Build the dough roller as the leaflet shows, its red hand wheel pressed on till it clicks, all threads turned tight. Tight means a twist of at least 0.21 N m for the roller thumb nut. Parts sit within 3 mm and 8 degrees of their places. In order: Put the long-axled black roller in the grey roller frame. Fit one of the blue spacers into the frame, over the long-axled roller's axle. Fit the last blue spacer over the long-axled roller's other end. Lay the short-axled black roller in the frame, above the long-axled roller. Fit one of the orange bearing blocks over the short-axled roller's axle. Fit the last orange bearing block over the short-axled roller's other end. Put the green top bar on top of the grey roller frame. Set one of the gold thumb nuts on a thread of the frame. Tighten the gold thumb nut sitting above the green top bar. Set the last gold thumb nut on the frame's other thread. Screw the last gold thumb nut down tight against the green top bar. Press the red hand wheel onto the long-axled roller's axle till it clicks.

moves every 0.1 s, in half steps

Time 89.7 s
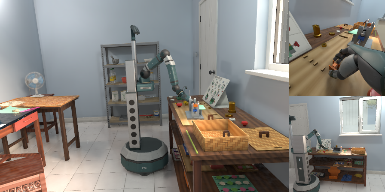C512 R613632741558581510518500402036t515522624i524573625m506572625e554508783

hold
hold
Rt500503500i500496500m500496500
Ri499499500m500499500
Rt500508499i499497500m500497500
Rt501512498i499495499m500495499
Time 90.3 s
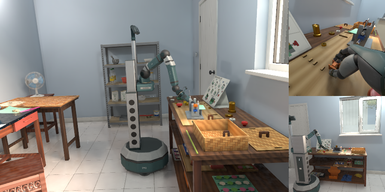C512 R613632741558581510518500402030t516525624i523570625m506570625e554508782

Rt501512497
Rt500507499m500496499
R500500500501500498500t500504499i500496499
R499500502501506492500t500503500i500496500
R497502501501510484500t500502500i500497500m500498500
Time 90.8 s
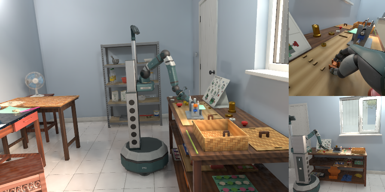C512 R613632741560580510516500401022t516530623i524568625m506567624e554509782

R495504502502514475500t500501500i500499500m500499500
R495506502504516472500t500501500
R497504501502514475500t500499500m500500501
R497504501501508484500i500501500
R500500500500498506500t500499500m500501500
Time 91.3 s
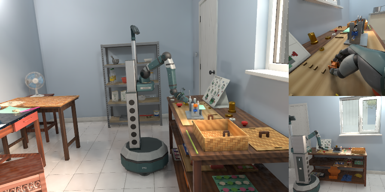C512 R613632741575566504505500400024t515528624i524568625m507567625e556514780

R504498499498488525500i500499500m499500500
R504498499497486527500i500499500
R503498499498490518500t500499500m500501500
Rm500499500
Rt500499500i500501500m500501500
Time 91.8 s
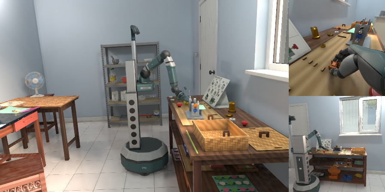C512 R613632741563577508514500401025t515527624i524567625m506567625e554510782

hold
Rt500499500
Rt500498500
hold
Rm500502500
Rm500502501
Rt500504500i500496500m500496500
hold
Ri500496500m500495500
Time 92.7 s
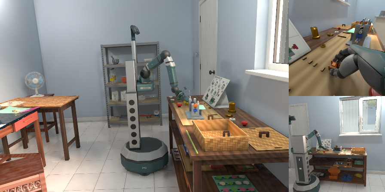C512 R613632741563577508513500401024t515527624i524566625m506566625e554510782

Rt500499500i500501500m500501500
Rt500504499i500499499m500499499
Rt501510498i499497499m500497499
Rt501513497i499494499m500494498
R500490500t501511497
R500478500t500509498
